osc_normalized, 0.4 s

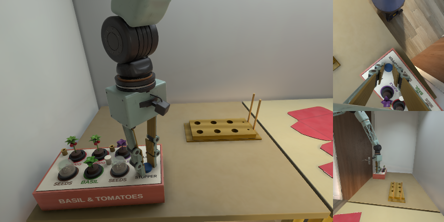R 675 -504 100, 0 0 -100, 71 71 0, 31. Base. Camera 606 -108 487, 1 -88 -48, -100 1 -4

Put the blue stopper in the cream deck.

[0.000, 0.000, 0.014, -0.004, -0.004, 0.000, 0.52, 0.000, 0.000, 0.000]
